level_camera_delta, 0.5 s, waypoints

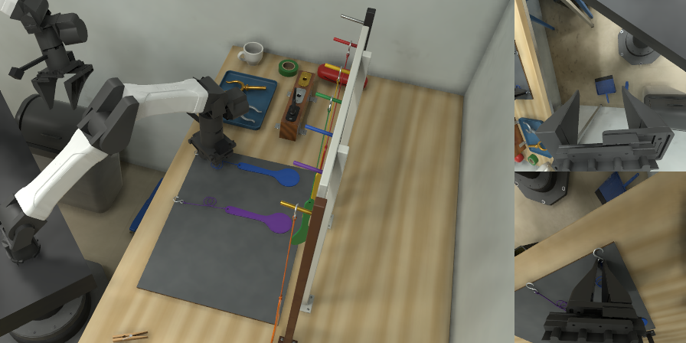R -101 1062 910, 1 100 -1, 75 0 66, 9. L -469 970 983, 20 92 -33, -92 30 27, 75. Camera 1080, 3 78 63, 100 -4 0

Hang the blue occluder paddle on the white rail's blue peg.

R512481496492488488491 L500500500
